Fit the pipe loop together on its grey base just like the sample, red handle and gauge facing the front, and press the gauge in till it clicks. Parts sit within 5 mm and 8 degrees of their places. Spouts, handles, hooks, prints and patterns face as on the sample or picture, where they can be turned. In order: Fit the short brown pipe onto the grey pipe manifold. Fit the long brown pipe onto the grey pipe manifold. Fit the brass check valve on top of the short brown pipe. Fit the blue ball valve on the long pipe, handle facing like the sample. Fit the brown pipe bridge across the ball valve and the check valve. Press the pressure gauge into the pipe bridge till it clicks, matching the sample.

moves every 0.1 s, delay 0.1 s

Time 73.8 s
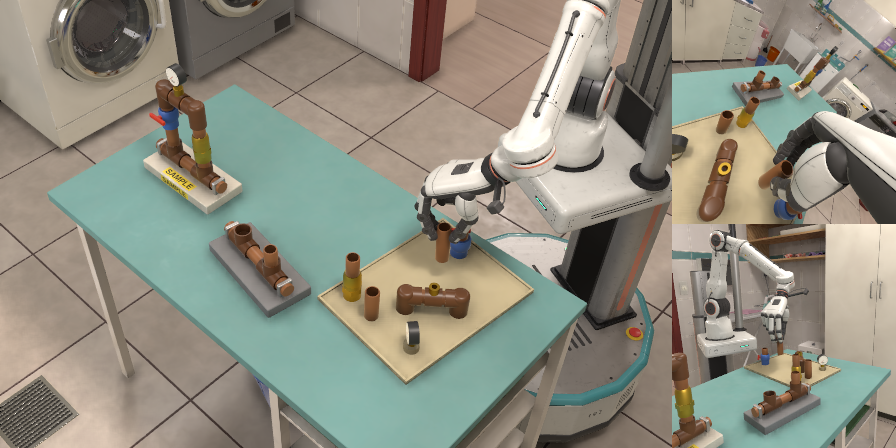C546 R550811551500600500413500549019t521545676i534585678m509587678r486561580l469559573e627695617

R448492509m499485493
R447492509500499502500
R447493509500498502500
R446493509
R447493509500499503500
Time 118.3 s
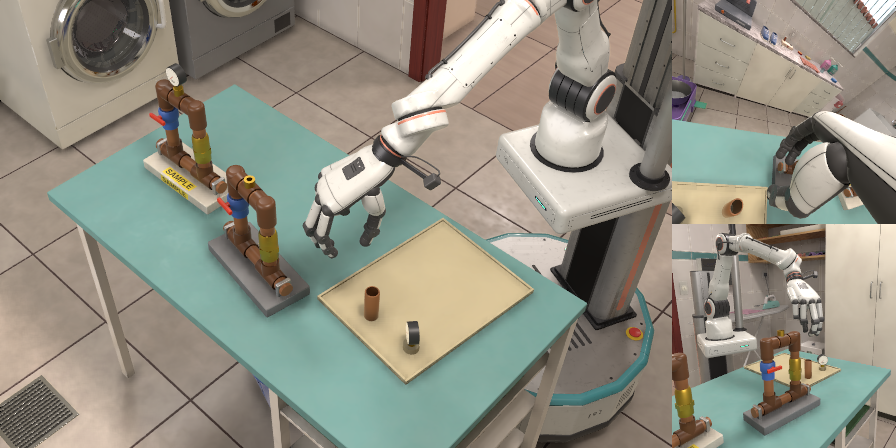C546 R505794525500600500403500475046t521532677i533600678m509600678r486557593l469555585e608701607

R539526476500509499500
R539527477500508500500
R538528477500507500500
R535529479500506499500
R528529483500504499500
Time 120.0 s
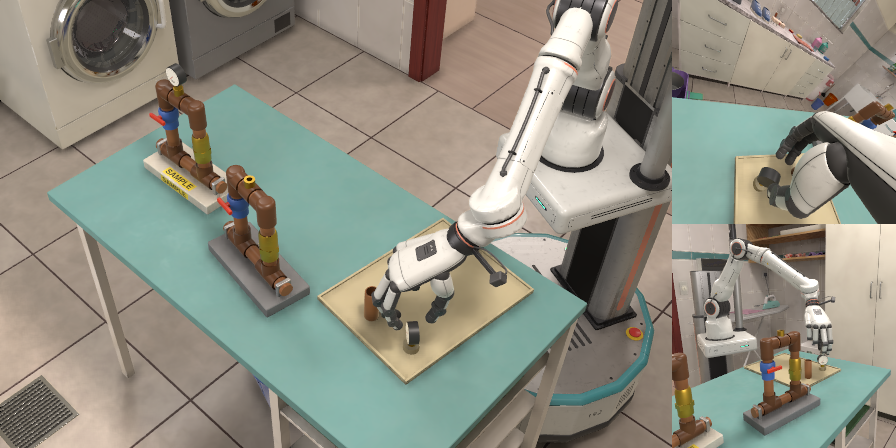C546 R535823505500600500400500494043t522535676i533598678m509600677r486557593l470555584e612707590

R501521501t501512497i499494498m500493498r500500497l500501497
R501518501t500499500i500501500m500499500r500500501l500500501
R500512501m500501501r500500501l500500501
Rt499492502i501504501
hold
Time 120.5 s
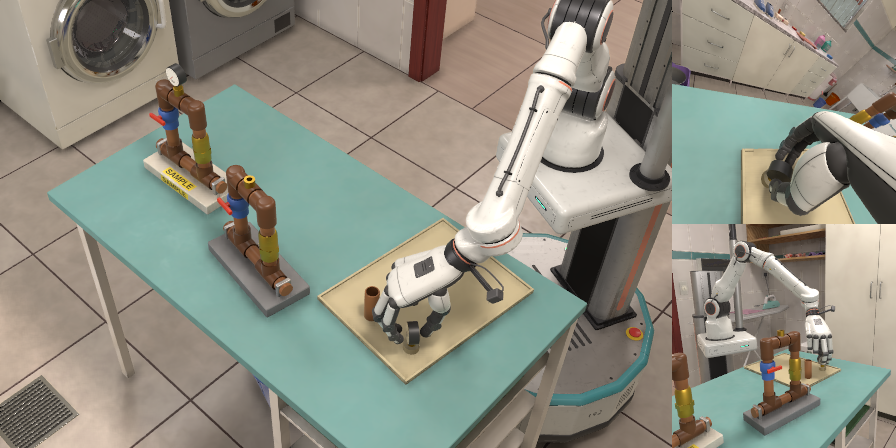C546 R535834505500600500400501493036t522539676i533597678m509596677r486557594l470556584e610711586

R501498502
hold
R501498501t500507500i500495500m500494500
Rt500512500i500490500m500489500
R501497501t500513500i500489500m500488500
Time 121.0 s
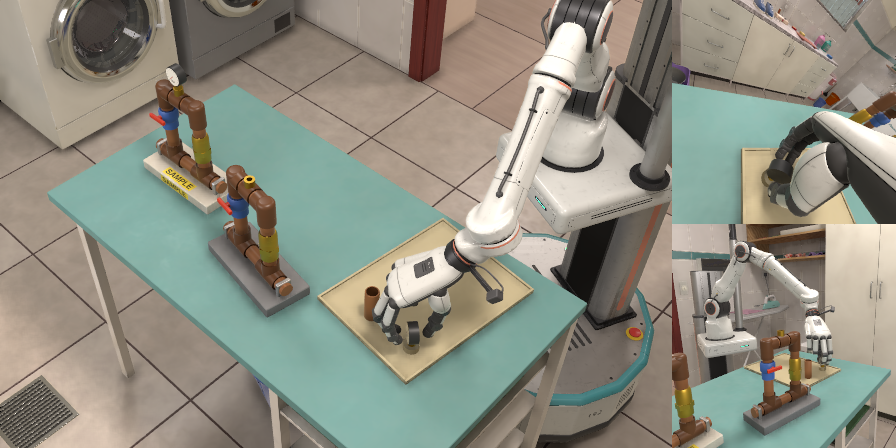C546 R535834505500600500400500493038t521537677i534596678m509596678r486557594l470556585e610710587

R501498501t500511500i500488500m500489500
Rt500504500i500495500m500494500
Rt500505498i499498499m500497498
Rt502518493i498494497m499493495r500501497l500500497
Rt503528489i498489495m499488493r500500496l501500496
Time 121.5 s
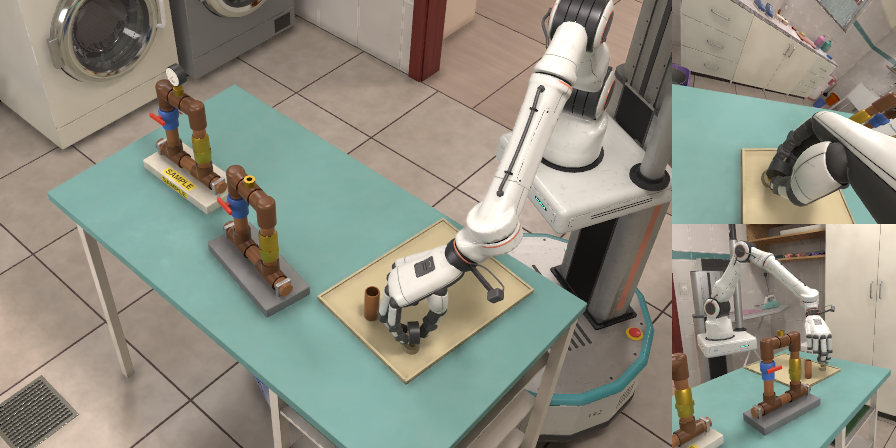C546 R535833505500600500400500493017t521547677i534585678m509584679r486557594l470556585e610710587

Rt503531488i498486495m499485493r500500496l501501496
Rr500500496l501501496
Rr500500496l501501496
Rr500501496
Rr500501496l500501497
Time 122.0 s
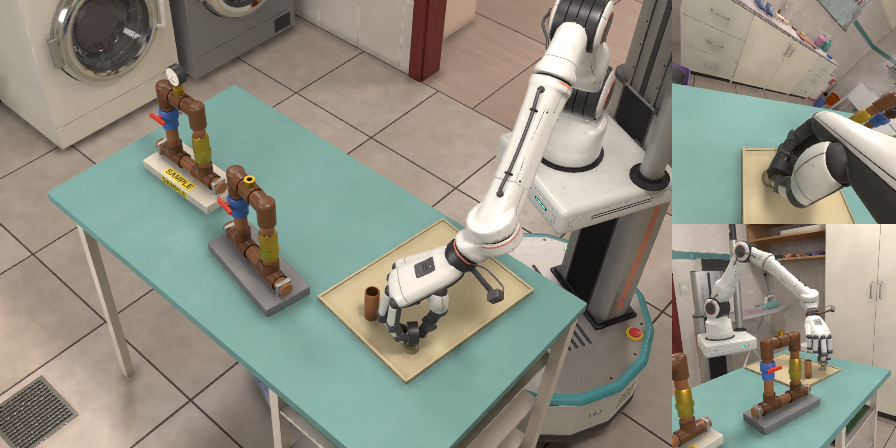C546 R535834505500600500400500493014t522550676i534586678m509585678r486557587l470557578e610710587

hold
Rr499501496l500501497
hold
R500498501r499501497l500501498
hold
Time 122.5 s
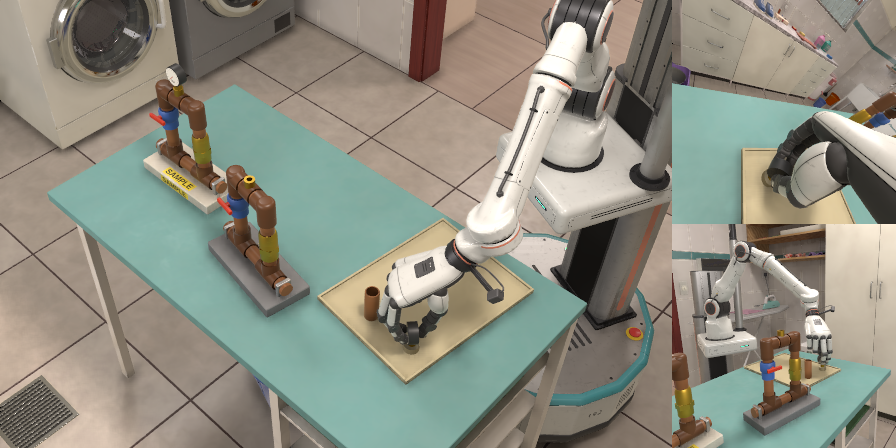C546 R535833505500600500400500493014t522550676i534586678m509585678r486559582l470558574e610710587

Rr500502498l500501499
hold
R500498502
R500492502
R500484502
R496473504500499501500
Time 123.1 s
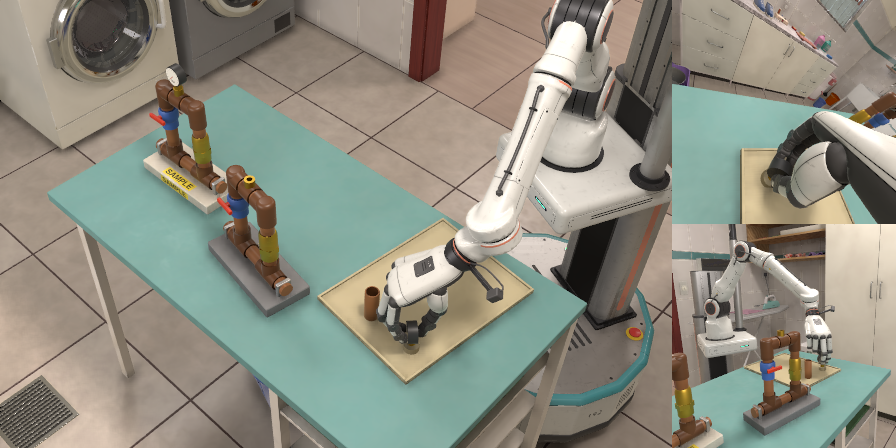C546 R535832505500600500400500493014t522550676i534586678m509585678r486560579l469559572e610710587

R491464507
R483458512500497500500
R476457517500495500500
R470460522500493500500
R467464524500491500500
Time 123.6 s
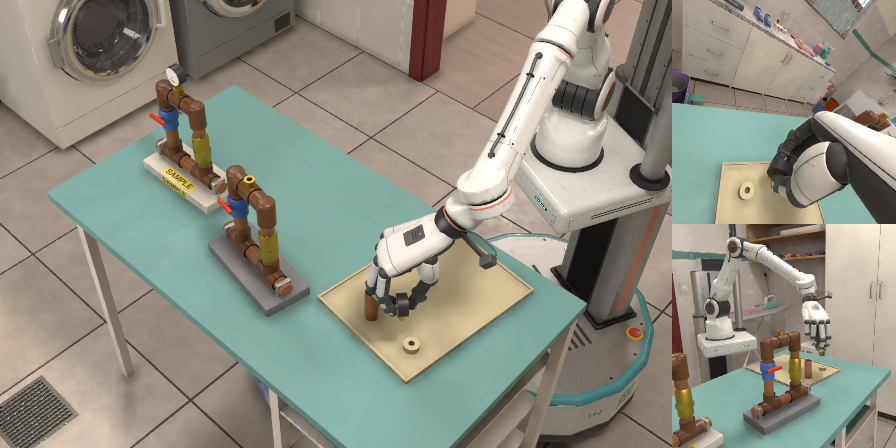C546 R528814510499600500401499488014t522550676i534586678m509585678r486560579l469559572e612704596

R464466525500491501500
R464467525499492501500
R465468525499492501500
R464468525500491501500
R464468525500491501500
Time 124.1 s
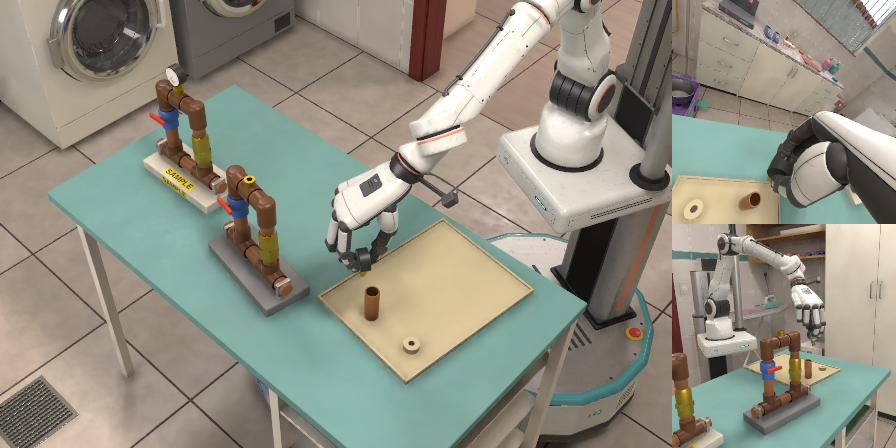C546 R509796523499600500404499473014t522550676i534586678m509585678r486560579l469559572e610701607

R464468526499491501500
R465468526499492501500
R464467526500492501500
R464467526500491502500
R464469526500491502500
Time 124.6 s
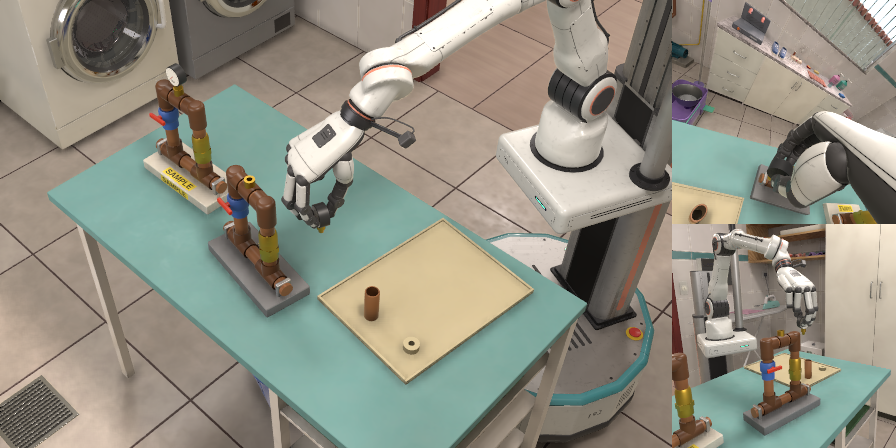C546 R489779536499600499410498457014t522550676i534586678m509585678r486560579l469559572e603702612

R465469525499491501500
R464469525499491501500
R463469526500492501500
R464474526500493501500
R466485525499495501500
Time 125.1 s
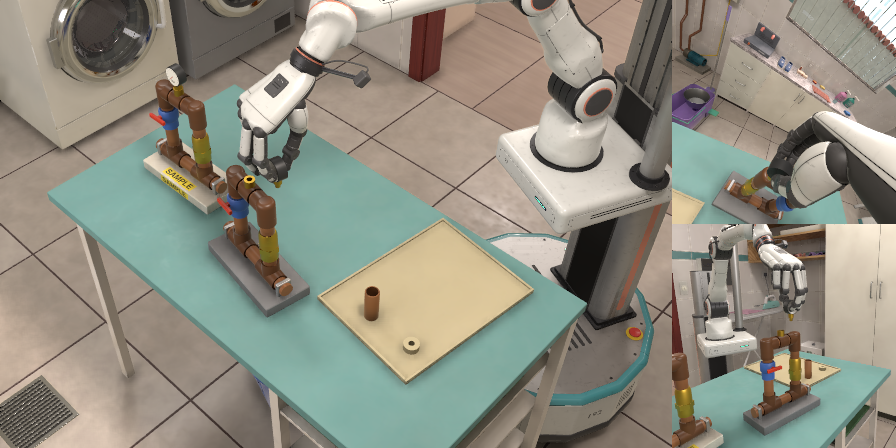C546 R469762550497600499418497442014t522550676i534586678m509585678r486560579l469559572e590708613

R471497521499497500500
R482507513
R493512505
R500508501
hold
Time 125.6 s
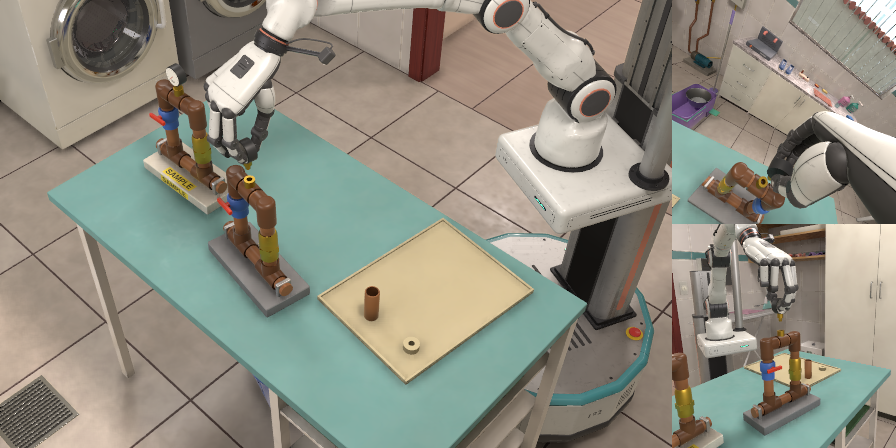C546 R456762558498600498422497438014t522550676i534586678m509585678r486560579l469559572e577717614

hold
hold
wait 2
R502499501
hold
hold
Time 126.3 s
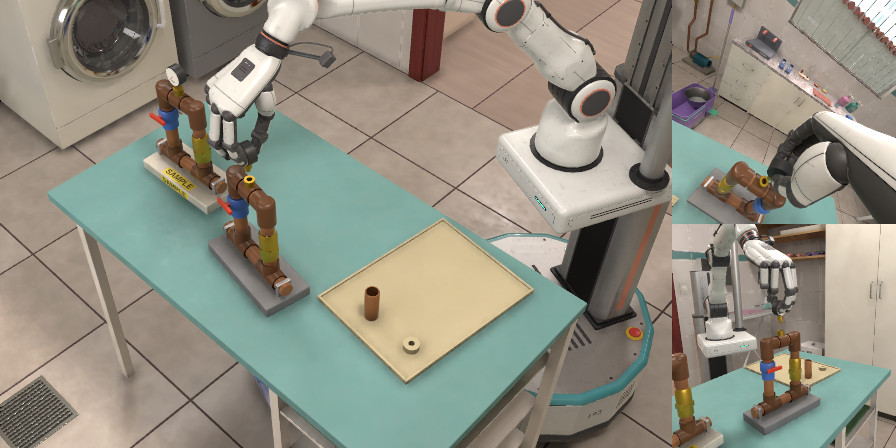C546 R456763558497600498422497438014t522550676i534586678m509585678r486560579l469559572e578716615

R501499500
hold
Rt502529489i497485494r499501500
R501501501
R501505501
R501508501500500499500
R501509501
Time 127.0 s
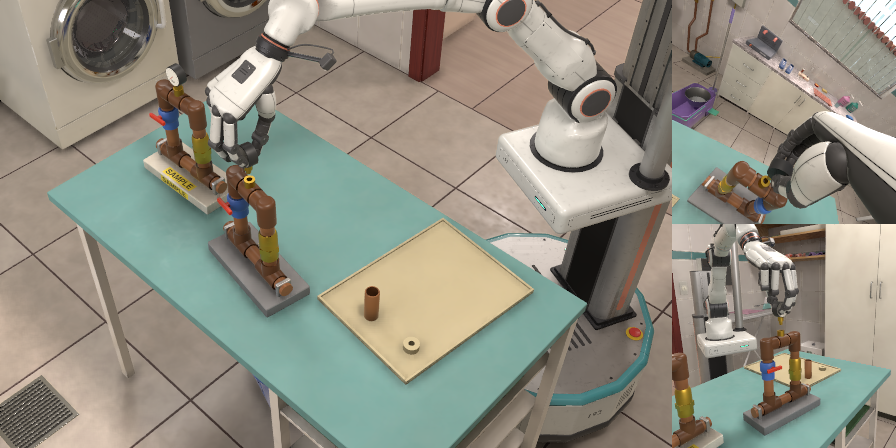C546 R456764558497600498422497438014t521549676i533585677m509585678r485561580l469559572e578716615

R500510501
R501509501
R501509501
R501509501
R500509501
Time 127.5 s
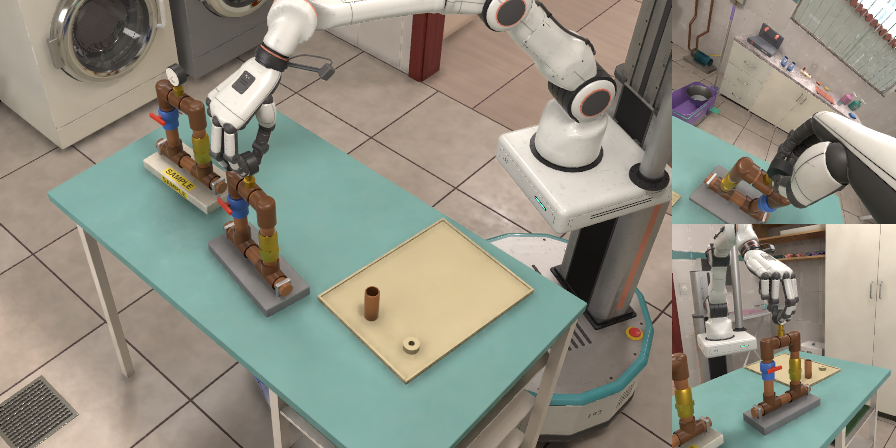C546 R456770558498600498422498438014t521549676i533585677m509585678r485561580l469559572e578716615

R500512501
R500516501
R500520501501500499500t503530489i498486496
R500521500
hold
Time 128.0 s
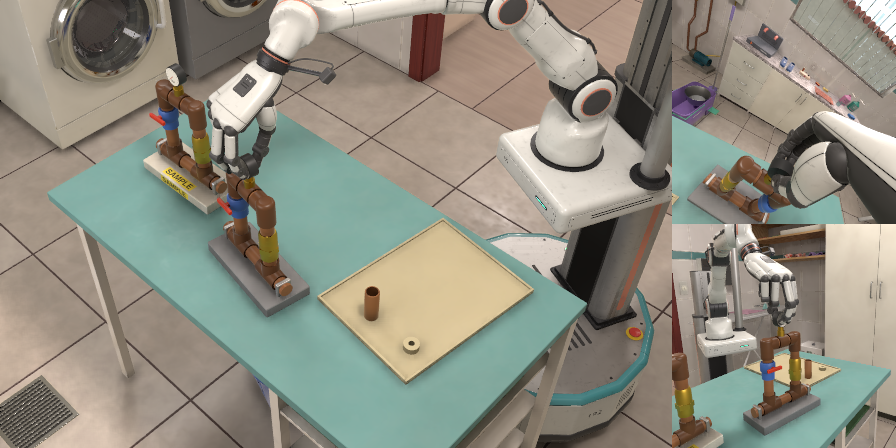C546 R456771558497600498422496438014t521550676i534585677m509585677r485561580l469559572e579716615

hold
hold
R500512501
R501503501
R501498501
R501494501
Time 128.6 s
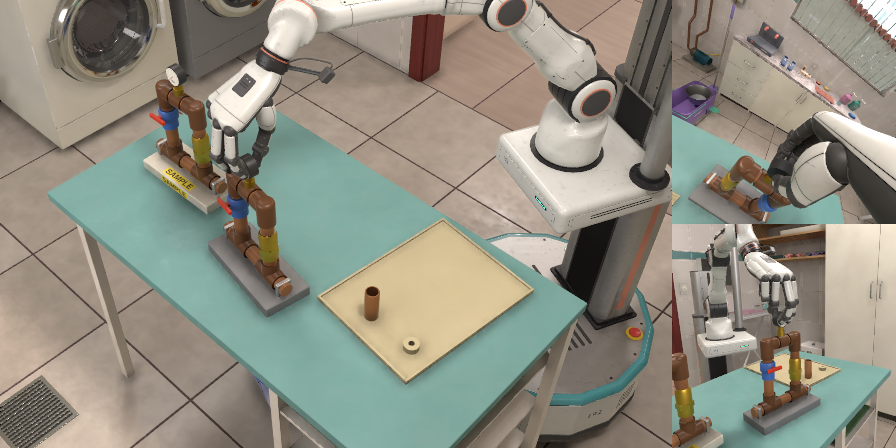C546 R456771558498600498422498438014t521550676i534585678m509585678r485561580l469559572e578716615

R501494501
hold
R502496501
hold
R501499501
R501502501
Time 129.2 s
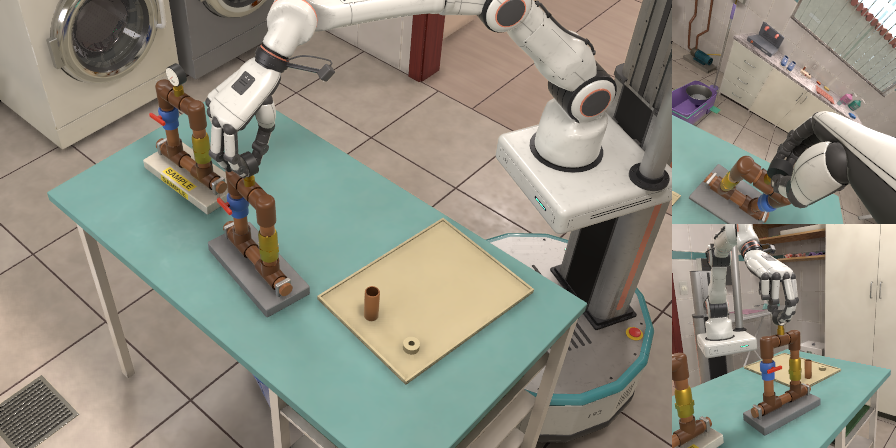C546 R456770558498600499422498438014t521550676i534585678m509585678r485561580l469559572e578716614

R501504501
R501505501
R501505501
hold
hold
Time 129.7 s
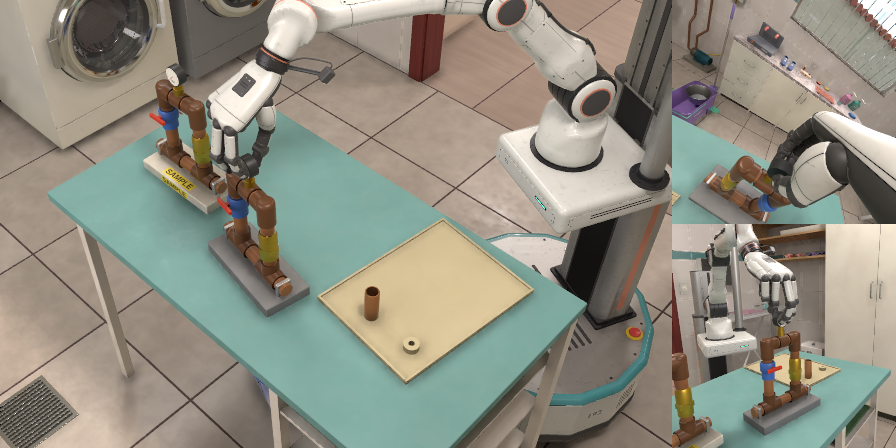C546 R456771558498600498422497438014t521550676i534585678m509585678r485561580l469559572e578716615

R501503501t502515495i499493498m499492497
R502501500t500501500i500499500m500499500
R502500500t500499500i500501500m500501500
R502499500t500499500i500502500m500502500
R501495501t500499500i500502500m500502500
R501489501t500498500i500503500m500503500
R501482501t500491500i500508500m500508500r500497504l501497503
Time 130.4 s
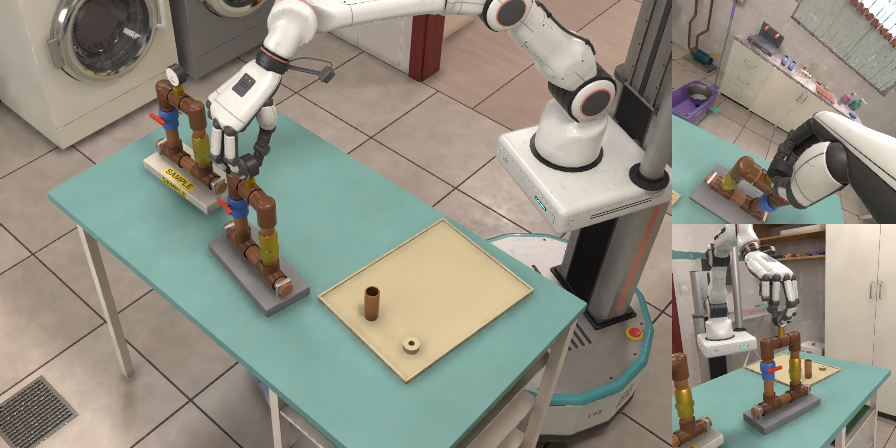C546 R456770558498600499422498438020t521547676i534588678m509587678r485561580l469559572e578716614

R503476501t500486500i500513500m500513500r501496505l500498504
R509469504t500484500i500515500m500515500r500498509l501497508
R517465508i500509500r500499506l501500505
R529473513l501500503
R539486517r500500503l500500502
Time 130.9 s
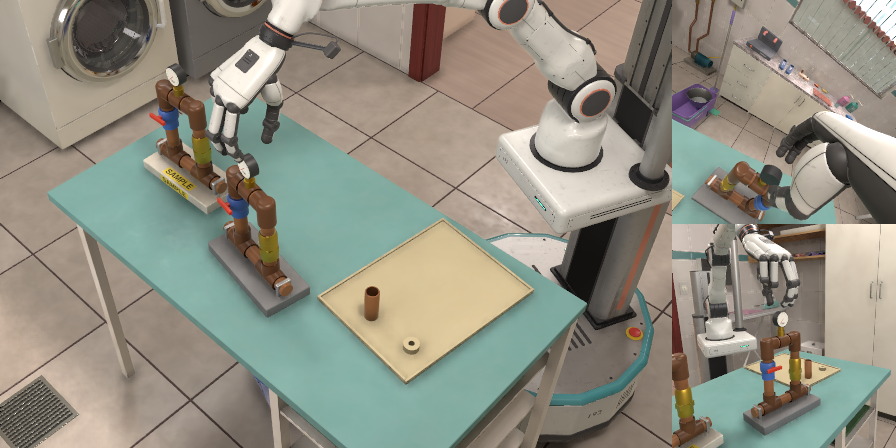C546 R459757559498600499422498438053t521530676i534604678m509604678r486557588l469556580e580714615

R542492518r500500503l500500502
R539493517r500500503l500500502
R530495513r500500503l501500502
R519496508
R509498504
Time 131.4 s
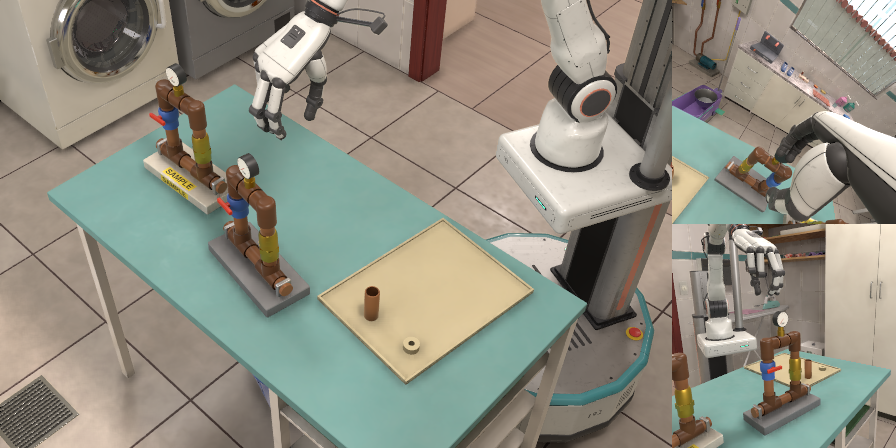C546 R479751568497600498421497438056t521528676i534605678m509605678r486557593l469556583e602700623

Rl500499501
R501500501
hold
hold
hold
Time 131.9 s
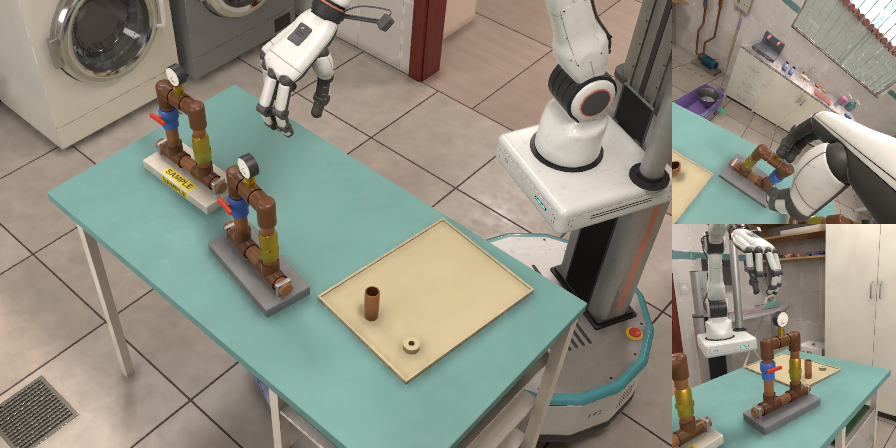C546 R481751568498600499422498438056t521528676i534605678m509605678r486557594l469555584e604699623

Rl501500500
hold
hold
hold
hold
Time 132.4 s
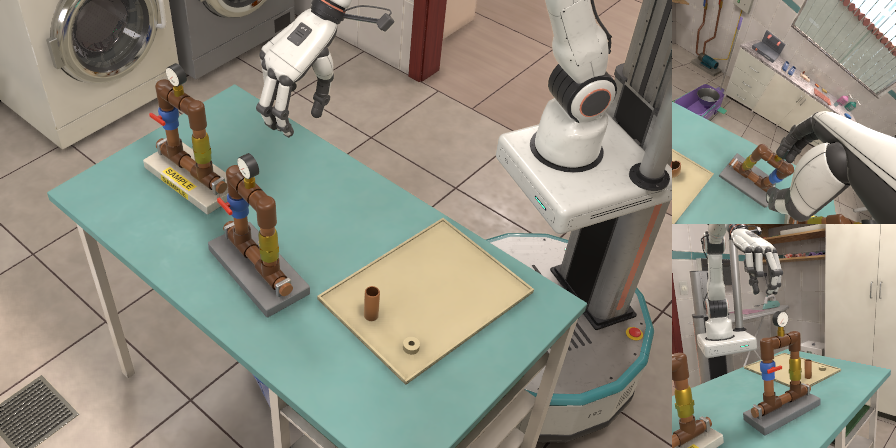C546 R481751568498600499422498438056t521528676i534605678m509605678r486557594l470555584e604699623

hold
hold
hold
hold
hold
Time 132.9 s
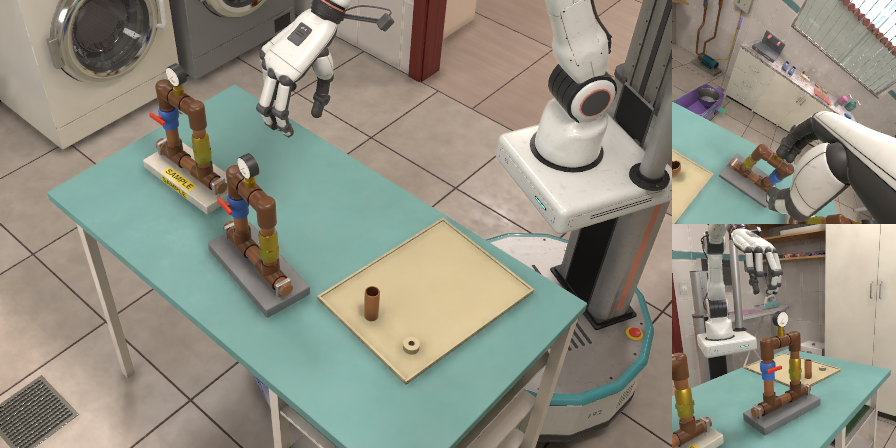C546 R481751568498600499422498438056t521528676i534605678m509605678r486557594l470555584e604699623

done
